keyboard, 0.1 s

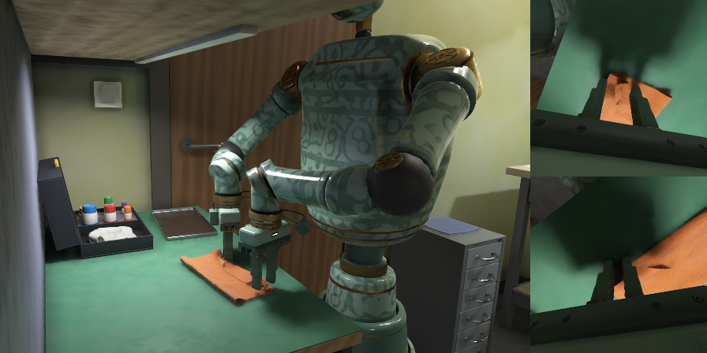R -83 390 965, 1 100 -6, 18 -6 -98, 14. L 8 378 796, -1 100 0, -66 0 -75, 34. Base. Camera 404, 1 19 98, 100 -3 0

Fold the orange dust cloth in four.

R> d1 s2 x7 L> a2 s1 x27
